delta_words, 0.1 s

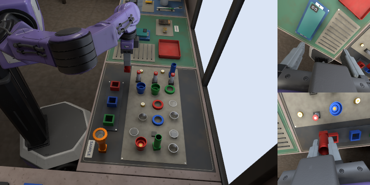R -23 580 687, 1 100 0, 0 0 -100, 24. L 5 492 1020, 0 100 0, 35 0 -94, 94. Base. Camera 722, 3 75 66, 100 -4 0

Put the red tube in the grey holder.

R left 47 down 24 near 28 tipaway 0 close 8 L right 0 tipaway 0 B500500500
